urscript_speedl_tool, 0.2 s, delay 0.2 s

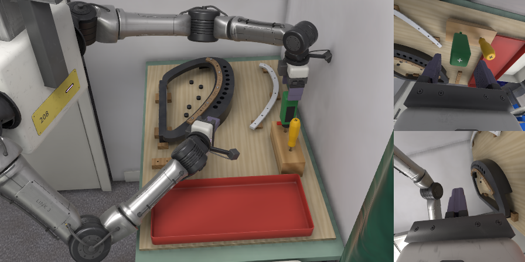R 29 871 945, 38 14 92, -6 99 -13, 0. L 267 822 1037, -1 100 0, 5 0 -100, 70. Base. Camera 1084, -1 69 72, 100 2 0

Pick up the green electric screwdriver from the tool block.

speedl(in_tool([0.000, 0.000, 0.000, 0.00, 0.00, 0.00]), a=5) # right
rq_move(252) # right
speedl(in_tool([0.005, 0.005, 0.051, 0.00, 0.00, 0.00]), a=5) # left
rq_move(66) # left
set_base([0.000, 0.000, 0.00])
